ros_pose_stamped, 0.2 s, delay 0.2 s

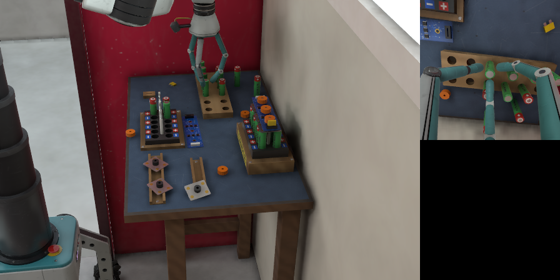R 571 121 69, 0 0 -100, 41 91 0, 27, tips 0 -20 199, 17 10 200, -17 10 199. Camera 410 -1320 804, 10 83 -55, 99 -12 -1
pose: {position: {x: 0.5708, y: 0.1213, z: 0.0687}, orientation: {x: 0.207, y: 0.978, z: 0.000, w: 0.001}}
gripper: {position: 0.0266}
thumb: {thumb_x: 0.0000, thumb_y: -0.0197, thumb_z: 0.1990}
index: {index_x: 0.0171, index_y: 0.0097, index_z: 0.1996}
middle: {middle_x: -0.0173, middle_y: 0.0097, middle_z: 0.1992}

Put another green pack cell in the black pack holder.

pose: {position: {x: 0.5709, y: 0.1211, z: 0.0688}, orientation: {x: 0.207, y: 0.978, z: 0.000, w: 0.001}}
gripper: {position: 0.0145}
thumb: {thumb_x: 0.0000, thumb_y: -0.0140, thumb_z: 0.1990}
index: {index_x: 0.0105, index_y: 0.0057, index_z: 0.1996}
middle: {middle_x: -0.0114, middle_y: 0.0067, middle_z: 0.1992}
